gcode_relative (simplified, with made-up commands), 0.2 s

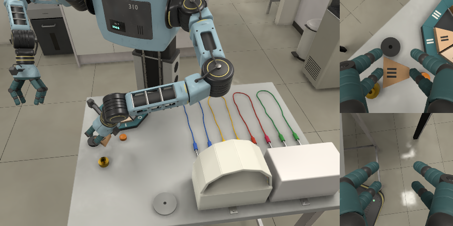R 441 -268 110, 52 21 -83, 36 -93 0, 52, tips 19 -34 131, 19 34 131, -19 34 131, -19 -34 131. L 451 39 67, -14 -50 -86, -96 28 -1, 42, tips 19 29 131, 19 -29 131, -19 -29 131, -19 30 131. Base. Camera 926 498 786, -65 -27 -71, -37 93 -1

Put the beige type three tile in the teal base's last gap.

T1 G91 G1 X0.0 Y0.0 Z0.0 A0.0 B0.0 C0.0 S51.9
T2 G91 G1 X-35.6 Y-14.0 Z-0.1 A0.3 B0.4 C-8.4 S41.9
T2 M100 (ring) 0.0 -1.1 0.7
